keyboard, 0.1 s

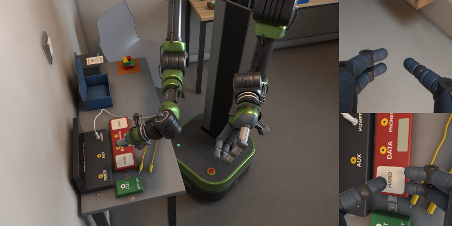R -165 881 655, -37 86 34, 90 25 35, 22, tips 0 -20 129, 12 19 131, -12 19 131. L 133 617 416, -47 49 -74, 28 -71 -64, 23, tips 0 20 145, 12 -19 147, -12 -19 147. Base. Camera 979, -1 73 68, 100 2 0

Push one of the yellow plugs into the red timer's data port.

R> d13 r1 s7 k5 e4 l3
